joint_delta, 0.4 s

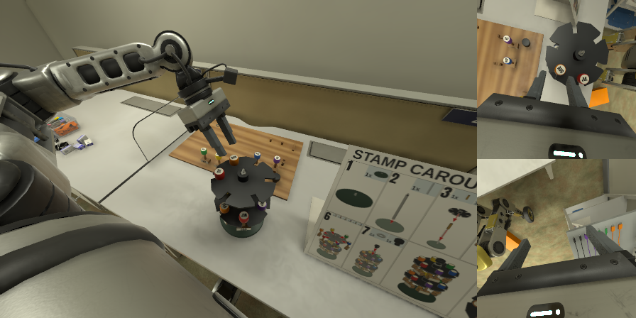R joints 105 33 65 109 73 101 34, 57 -572 282, 0 0 -100, 0 -100 0, 110. L joints 87 78 -75 122 -65 78 -41, 353 227 229, 4 -48 -88, -100 -8 0, 40. Torso joints 355. Base. Head 31 45. Camera 109 43 482, 61 37 -70, 52 -85 0

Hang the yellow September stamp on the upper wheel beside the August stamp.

L433525471393465449411500 E499500
